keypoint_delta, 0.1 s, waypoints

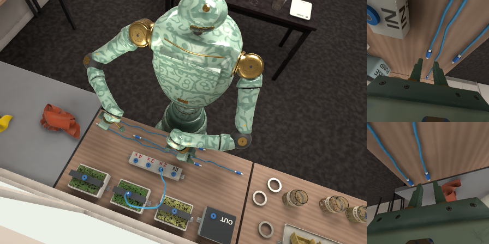R -353 1147 529, -46 87 17, -38 -2 -92, 26. L 133 1154 338, 46 87 -20, 35 3 94, 26. Base. Camera 1226, 6 90 43, 100 -7 0

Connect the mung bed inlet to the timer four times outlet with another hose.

R500509501497499503498500503 L499504500502499500501500500 B500500500
